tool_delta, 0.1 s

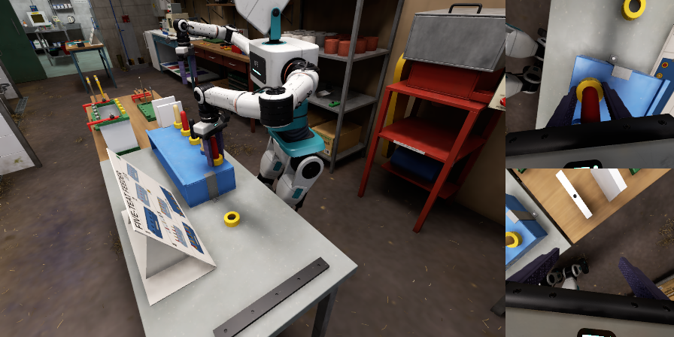R -368 367 1434, 0 100 0, 21 0 98, 128. L -166 517 813, 0 100 0, -54 0 -84, 52. Base. Camera 643, -3 57 82, 100 4 0

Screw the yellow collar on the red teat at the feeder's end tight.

R500500500 L499501499500500499513 B500500500
